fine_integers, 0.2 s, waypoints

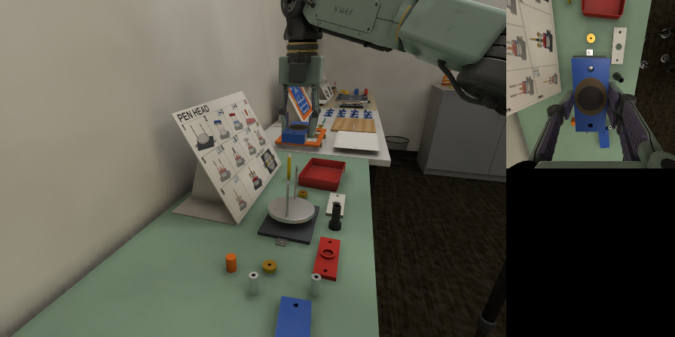R 719 -78 1032, 0 0 -100, -97 25 0, 47. Camera 761 541 1186, 9 -92 -38, -100 -9 -2
71914,-7822,103239,-19226,24806,15,4746

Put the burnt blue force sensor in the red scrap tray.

70116,-11855,103310,-19223,24792,20,3791
